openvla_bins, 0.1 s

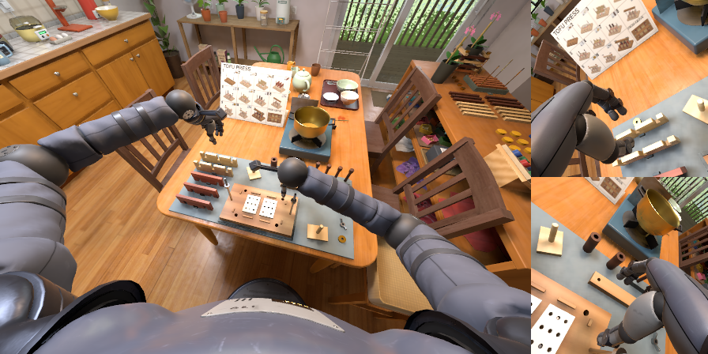R 76 20 645, -1 59 81, 26 -78 57, 84, tips 15 -2 125, 24 96 125, 7 96 125, -10 41 63, -22 39 57. L -189 -154 684, -1 60 80, -20 79 -59, 33, tips 15 -23 124, 23 -71 125, 6 -71 125, -10 -40 67, -22 -39 59. Base. Camera 699, 0 -59 -81

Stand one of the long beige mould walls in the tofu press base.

143 118 129 128 124 122 223 128 128 128 128 128 128 128 128 128 128 128 128 128 128 128 122 131 145 129 130 131 89 128 128 128 128 128 128 128 128 128 128 128 128 128 128 128 128 128 128
